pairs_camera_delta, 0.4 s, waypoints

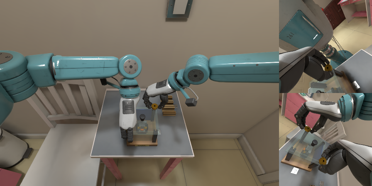R 62 52 520, 1 67 74, -96 -20 19, 24, tips 13 26 124, 24 66 125, 7 65 126. L -40 131 449, 1 67 75, -7 -74 67, 25, tips 17 -26 125, 24 -66 126, 7 -66 125. Base. Head 0 48. Camera 556, 0 -67 -74

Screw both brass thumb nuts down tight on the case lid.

R: position x=-1 y=+2 z=-1 rotation rx=-0.1 ry=-28.0 rz=-31.2 grip=+4 thumb thumb_x=+1 thumb_y=-2 thumb_z=+0 index index_x=+0 index_y=+2 index_z=+0 middle middle_x=+0 middle_y=+4 middle_z=+0 | L: position x=-1 y=+0 z=+0 rotation rx=-0.1 ry=-36.4 rz=-40.1 grip=+4 thumb thumb_x=+0 thumb_y=+1 thumb_z=-1 index index_x=+0 index_y=-3 index_z=+0 middle middle_x=+0 middle_y=-2 middle_z=+0 | head pan=+0.1 tilt=+0.0
